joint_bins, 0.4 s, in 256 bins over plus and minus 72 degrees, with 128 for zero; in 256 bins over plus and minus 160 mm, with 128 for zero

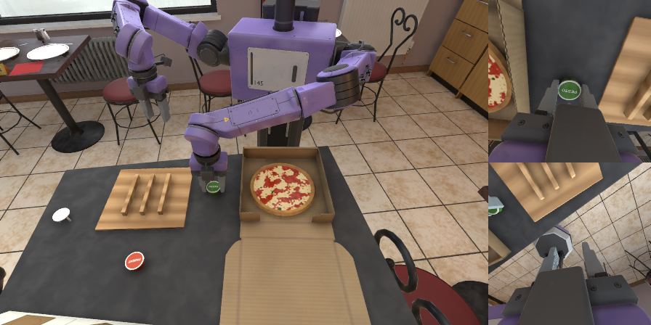R joints 170 65 25 122 85 106 -172, 398 -310 1011, 1 0 -100, -3 -100 0, 48. L joints 103 -6 70 63 -40 -92 107, 515 -100 874, 0 0 -100, 25 -97 0, 42. Torso joints 674. Base. Camera 931 131 1455, -66 -21 -72, -28 96 -3

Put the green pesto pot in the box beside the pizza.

128 128 128 128 128 128 128 129 142 135 132 139 139 119 131 97 128 128 128 128
